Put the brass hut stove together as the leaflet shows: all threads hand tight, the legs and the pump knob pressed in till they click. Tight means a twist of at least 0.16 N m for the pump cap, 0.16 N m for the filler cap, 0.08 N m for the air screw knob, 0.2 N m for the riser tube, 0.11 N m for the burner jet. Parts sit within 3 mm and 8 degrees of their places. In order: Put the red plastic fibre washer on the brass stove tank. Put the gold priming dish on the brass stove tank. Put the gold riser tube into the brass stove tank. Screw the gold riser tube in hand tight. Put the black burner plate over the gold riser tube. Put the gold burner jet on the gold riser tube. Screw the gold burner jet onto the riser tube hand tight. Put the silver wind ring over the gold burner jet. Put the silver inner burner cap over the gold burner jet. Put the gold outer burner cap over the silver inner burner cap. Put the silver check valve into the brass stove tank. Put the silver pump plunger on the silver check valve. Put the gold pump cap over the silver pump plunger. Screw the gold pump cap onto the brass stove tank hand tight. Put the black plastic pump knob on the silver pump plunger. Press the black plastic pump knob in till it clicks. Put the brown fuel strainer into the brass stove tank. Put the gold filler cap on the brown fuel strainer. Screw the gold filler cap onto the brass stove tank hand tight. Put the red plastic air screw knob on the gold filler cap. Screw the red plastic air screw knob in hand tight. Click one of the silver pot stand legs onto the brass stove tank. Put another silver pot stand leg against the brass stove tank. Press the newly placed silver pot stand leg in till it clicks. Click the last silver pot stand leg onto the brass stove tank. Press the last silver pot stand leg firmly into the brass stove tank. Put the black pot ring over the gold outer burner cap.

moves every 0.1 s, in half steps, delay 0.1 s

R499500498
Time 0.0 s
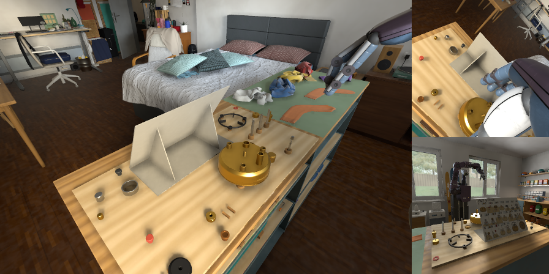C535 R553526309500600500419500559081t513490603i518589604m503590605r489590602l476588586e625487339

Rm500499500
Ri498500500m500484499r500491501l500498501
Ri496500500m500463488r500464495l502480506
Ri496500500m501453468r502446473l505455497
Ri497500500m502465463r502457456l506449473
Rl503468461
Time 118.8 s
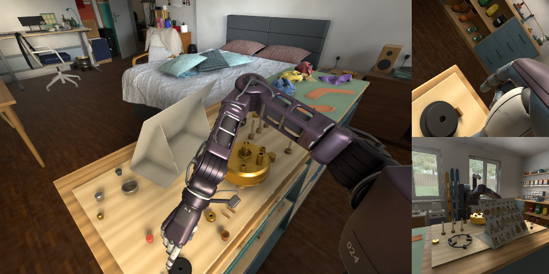C535 R485621307483598493451486414045t513501605i513580605m505537562r492533555l482533550e532557386

R504530498e494518498
hold
hold
hold
R498516492t501504500i500495500
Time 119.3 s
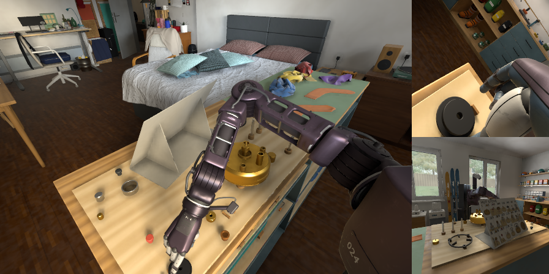C535 R485627307484598492454485413044t512501604i513578605m505537562r492533555l482533550e530561386

R496534488502500500500t501516500i500482500m500500498r500501499l500500498
R494542488t501506500i500493500m500500499r499500500l501500500
R494536494t500499500i499503500m500500501
R498522496r500500501l500500501
Ri500505500m500500501
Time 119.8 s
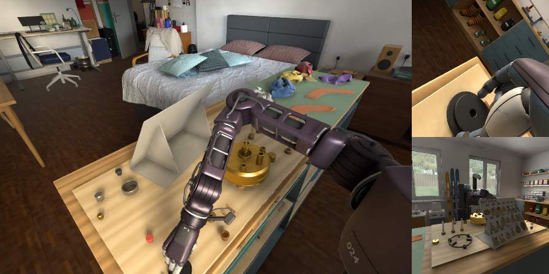C535 R484635305484599493454486413034t513507605i513571605m505536562r491534555l482533550e527567384

R502500498t500498500
hold
hold
R500500498
R500502498
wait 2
Rt500504500i500495500
hold
Ri500495500
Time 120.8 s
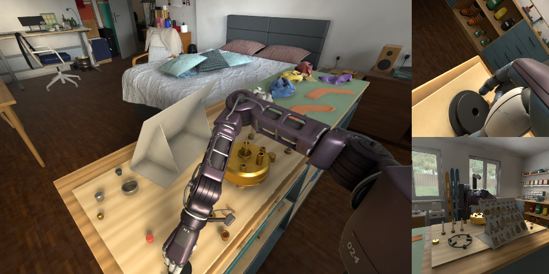C535 R484636305484598493454486413038t512504605i513573605m505536563r492534556l482533550e527568384

Rt500504500i500495500
Rt500504500i500495500
Rt500499500i500495500
Ri500495500
Ri500495500
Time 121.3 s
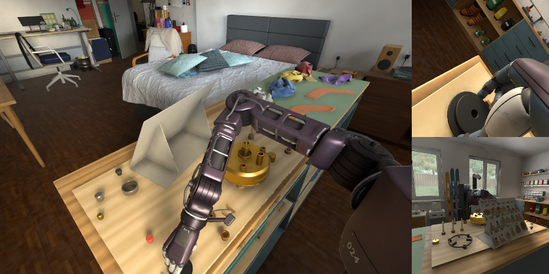C535 R484636305484598493454486412033t512507605i513567605m505536563r492534556l482533550e527568384

Ri500494500
Ri500494500
Rt501505500i501496499
Rt501510500i501492499m500500498r500500498l500500498
Rt501514499i502489497m500500497l501500498
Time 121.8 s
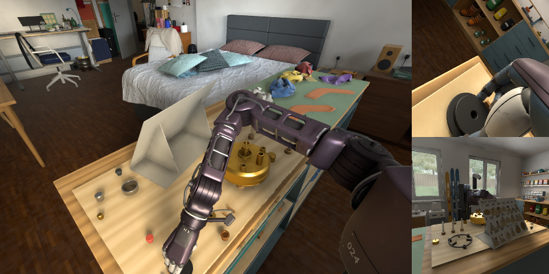C535 R484635305484598493454486413032t512505605i512563606m505536563r492534556l482533550e527568384

Rt500509500i501491499r500500497
R502490500t500510499i501488498m500500497l501500498
R502466500t501511499i501486497m500500497r500500498
R494448522500504500500t501513499i501486497r500500498l500500498e524466518
R486444564502508498500m500500497r500500498l500500498e548476538
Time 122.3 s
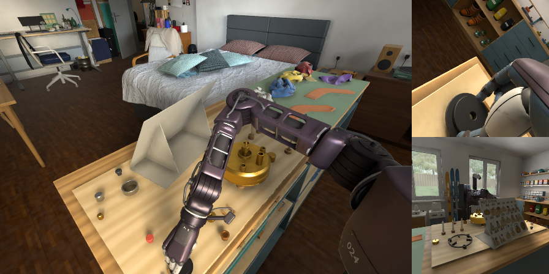C535 R484633305484598493454486413027t513510605i513562605m505537558r492534552l483533547e527566384

R481452600502510496500e570496556
R483462620502510496500t500513498m500500498r500500498l500500498
R487474626502512496500m500500498r500500498
R491478628502514496500
R497482630502514496500
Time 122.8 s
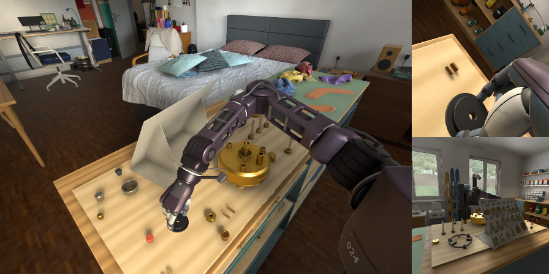C535 R480622331486599495445488417027t513510604i512562605m505537555r492534549l482533545e544565397

R503484632502514494500t499513499i502486497m500501499r500501499l500501499
R509488630502516494500
R515490628502516494500
R523490630502516494500
R529492630504516494500r499501499l500501499
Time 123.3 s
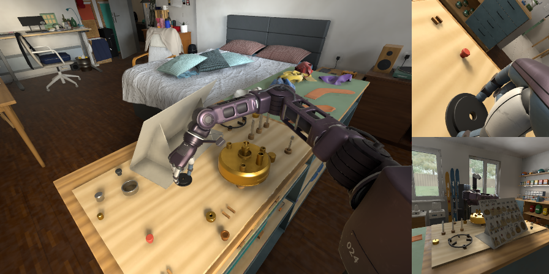C535 R481618366490599497434491425027t513510605i513562605m505538553r492534548l482534543e562571404

R537494626504518494500
R545496622502518494500
R555500618502518494500
R565502614502518492500
R573506606502518492500
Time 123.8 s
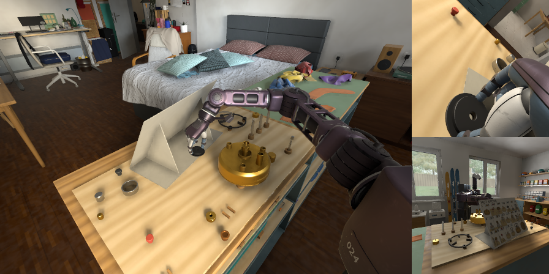C535 R491617397494600499424495435027t513510605i513562605m505538553r491535547l482535543e576576406

R577510597502518494500e546528498
R572516574502514494500e540532496
R556522550502510494500e530522496
R532520524502506496500e520500498
R514510508e508498500
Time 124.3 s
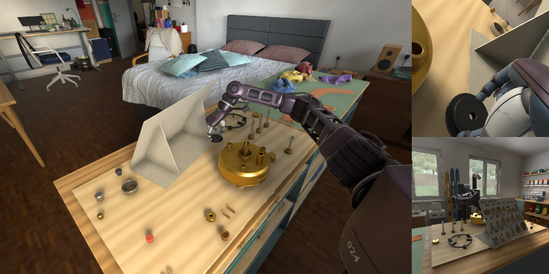C535 R510620422499600500416499447027t512510605i513562605m505538553r491535547l482535543e587582406

hold
hold
hold
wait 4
R498496498
R498484498e496486500
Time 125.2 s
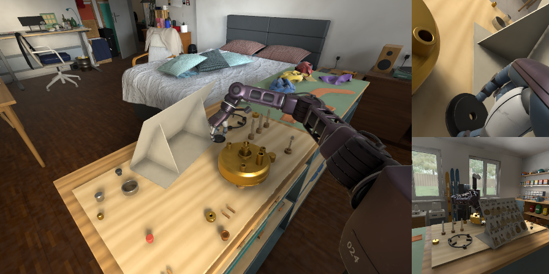C535 R512621423500600500415500448027t512510605i513562605m505538553r491535547l482535543e589582406

R500470496e498470500
R500458496e500454500
R500448496e498452500
R500442498e496452500
R500444498e498452500
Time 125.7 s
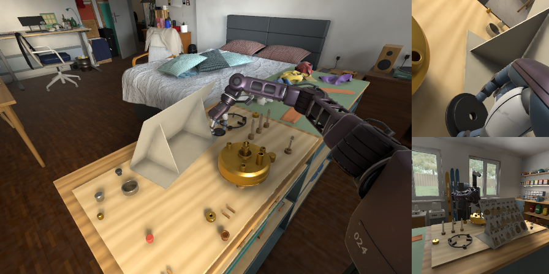C535 R512613423500600500415500448027t512510605i513562605m505538553r491535547l482535543e588574406

R500452498e498452500
R500454498e498452500
R500452498e498452500
R500450498e498452500
R500454496e498454500
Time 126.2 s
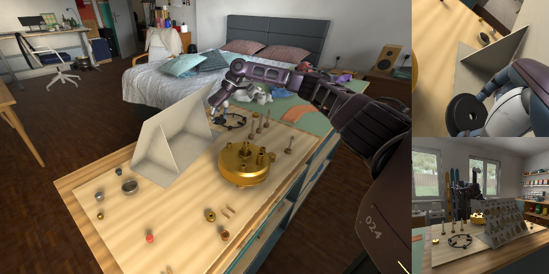C535 R512599423500600500415500448027t512510605i513562605m505538553r491535547l482535543e588561406

R500462496e498454500
R500474498e498464500
hold
hold
Rt501513499r500501500
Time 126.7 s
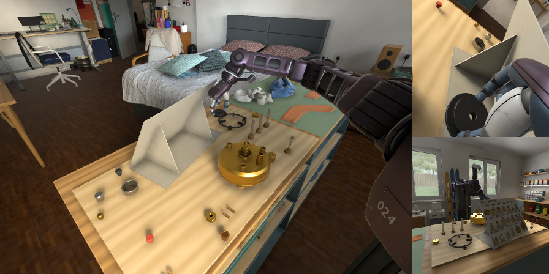C535 R512591423500600500415500448027t512510605i513562605m505538553r491535547l482535543e588551406

hold
hold
B501501499
B504506494
B509514485
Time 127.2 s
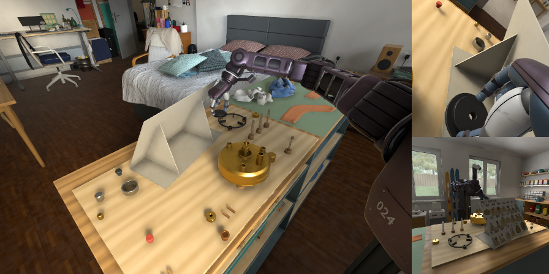C535 R512591423500600500415500448027t513510605i513562605m505538553r491536547l482535543e588552406

B515524474
B521533464
B526541455
B531547448
B534551443
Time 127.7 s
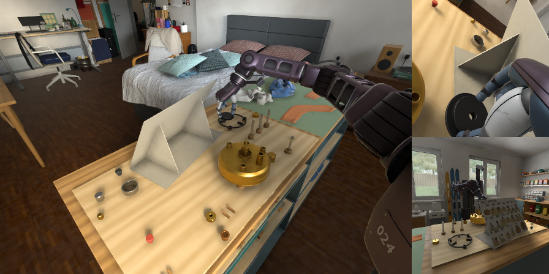C535 R518591418500600500410500457027t513510605i513562605m505538553r491536547l482535543e592552392

B537555439
B538555439
B538555439
B536552441
B533549445
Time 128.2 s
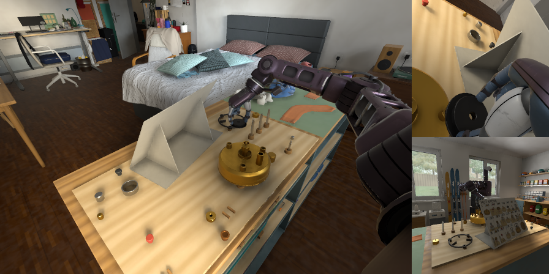C535 R529591403500600500402500480027t513510605i513562605m505538553r491536547l482535543e595552364

B529544451
B524538458
B519529468
B513521477
B507512487
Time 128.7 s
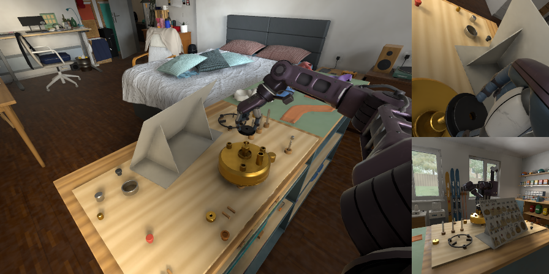C535 R534591393500600500400500496027t513510605i513562605m505538553r491536547l482535543e592552342

hold
hold
hold
hold
hold
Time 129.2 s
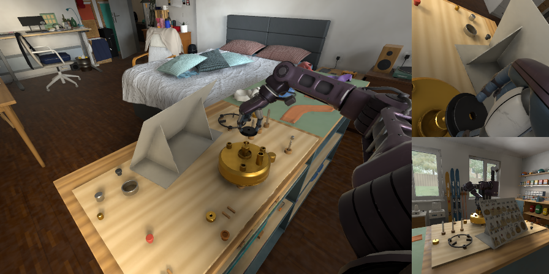C535 R535592392500600500400500497027t513510605i513562605m505538553r491536547l482535543e592552339

hold
hold
hold
R503512494
R506526490500502500500
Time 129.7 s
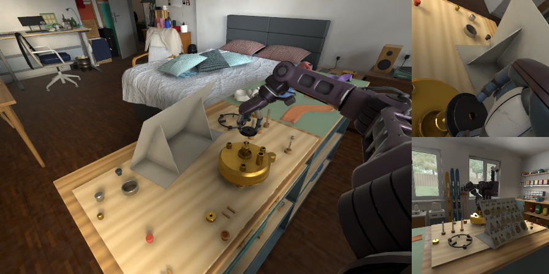C535 R534591392500600500400500497027t513510605i513562605m505538553r491536547l482535543e592552339

R505532493
R500528496
R499518498
R499506498
hold
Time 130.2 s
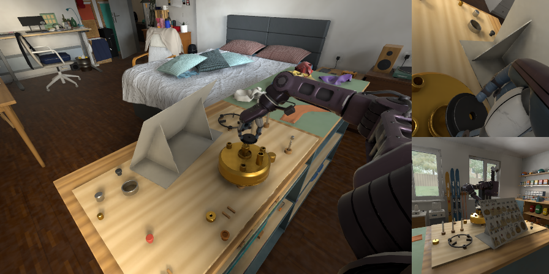C535 R536598391500600500400500498027t513510605i513562605m505538553r491536547l482535543e593553338

hold
R494500494
R492502493
R489504493
R489504493
R493506495
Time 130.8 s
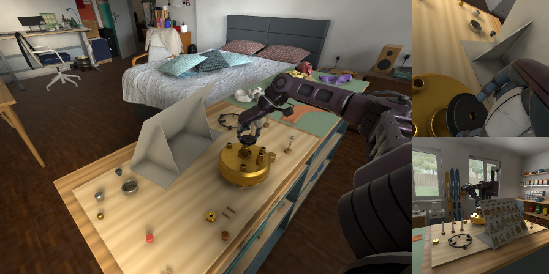C535 R534599390500600500400500498027t513510605i513562605m505538553r491536547l482535543e593553338

R496510498
hold
Rt499513498
hold
hold
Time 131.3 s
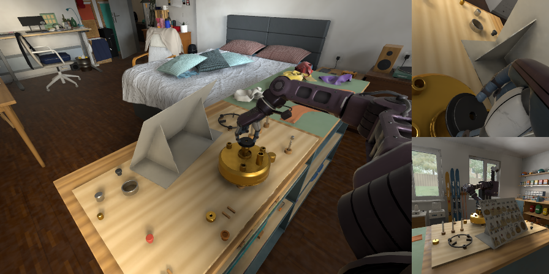C535 R534601390500600500400500498027t513510605i513562605m505538553r491536547l482535543e593553338

R499512498
R499524498
R499518498
R499506498
hold
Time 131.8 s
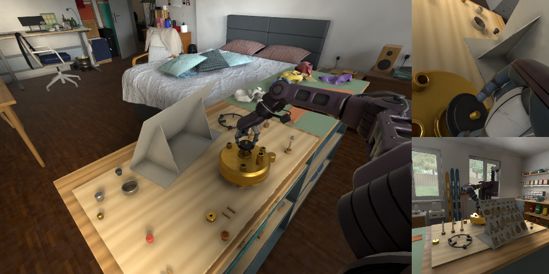C535 R534605390500600500400500498027t512510604i513562605m505538553r491536547l482535543e593553338

hold
Rt500506500i500493499
Rt501500500i500499500
Rt500498500i500502500
Rt500496500i501505500
Rt500491500i501513500m500499502r500500501l500500501
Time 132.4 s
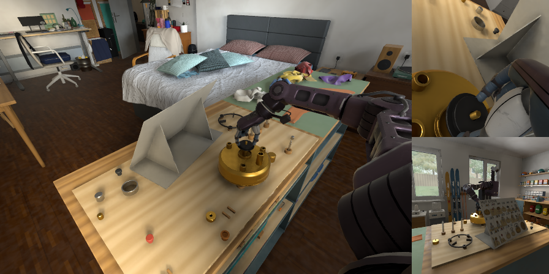C535 R534605390500600500400500498029t513508604i513562606m505538553r491536547l482535543e593553338

Ri500514500m500500505r500499504l501497503
Rt500498500i499507500m500500505r500499503l500499503
Rt500503500m500500505r500498505l501498503
Ri500498500m500500504r500499504l500500504
Rm500500504r500499504
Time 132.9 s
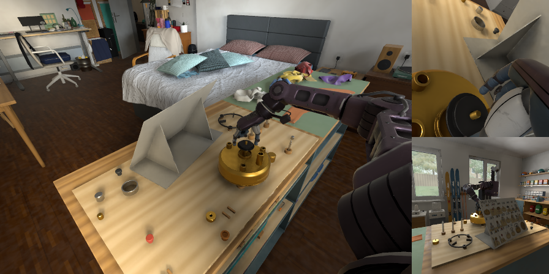C535 R534605390500600500400500498042t512501604i513576606m505537558r492535550l482533545e593553338

Rr500500502
Rr500500501l500500501
R499494498r500500501
R499482498
R499472498l501500501
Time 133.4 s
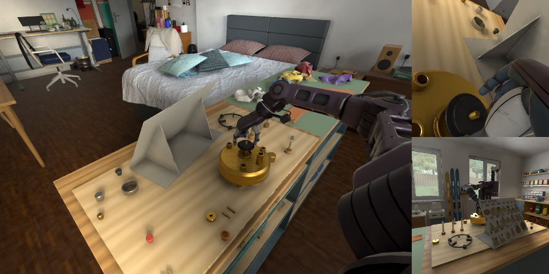C535 R534604390500600500400500498038t512505605i513574606m505537562r492534555l482533549e593553338

R498466497
R498472497
R499486498
R499496498
hold
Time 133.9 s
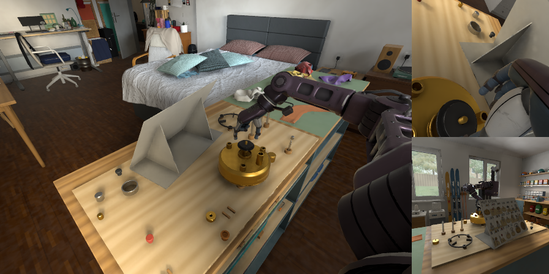C535 R534598390500600500400500498038t512505605i513574606m505537562r492534556l482533550e593552338

hold
Ri500501500
Rt500496500i501505500m499500509
Rt500491500i504510500m499511529
Rt500487499i505513499m499537540
Rt500489499i506509499m501549532
Ri504505499m501540514
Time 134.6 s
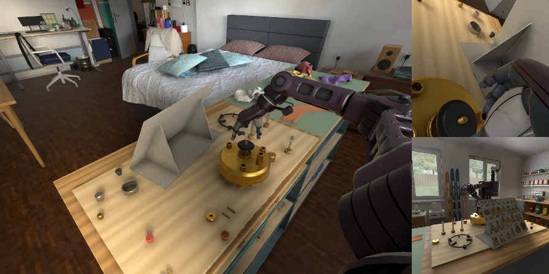C535 R534598390500600500400500498066t512494604i517587605m504558600r492534556l482533550e593552338

Rm501522501
hold
hold
R479490491t500515501i500488501m500489500
R454482480t500516501
